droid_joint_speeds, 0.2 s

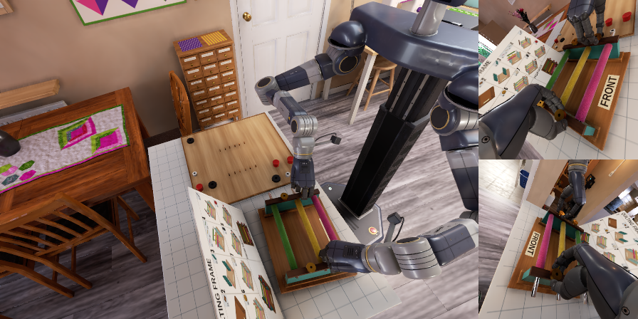R joints 23 69 -85 100 57 -63 21, 441 58 980, -1 0 -100, 56 83 -1, 18, tips 14 30 124, 24 63 126, 6 63 124, -10 40 58, -21 39 53. L joints 61 58 -62 83 78 -83 -45, 517 290 980, 0 1 -100, -59 81 1, 18, tips 17 -30 124, 23 -62 125, 6 -64 125, -10 -40 58, -21 -40 53. Torso joints 628. Base. Camera 805 378 1715, -25 -60 -76, -87 49 -10

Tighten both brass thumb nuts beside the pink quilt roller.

[-0.43, -0.16, 0.01, 0.25, -1.30, -1.03, 2.33, 0.97, 0.006, -0.004, 0.007, 0.000, 0.000, 0.000, 0.001, 0.001, 0.005, 0.002, 0.004, -0.006, -0.002, 0.006, -0.006, -0.52, 0.40, 0.07, -1.01, 0.75, -0.74, -1.89, 0.97, 0.000, 0.000, 0.000, 0.000, 0.000, 0.000, 0.000, 0.000, 0.000, 0.000, -0.004, -0.005, 0.000, 0.000, 0.000, 0.004, 0.000, 0.000, 0.00]
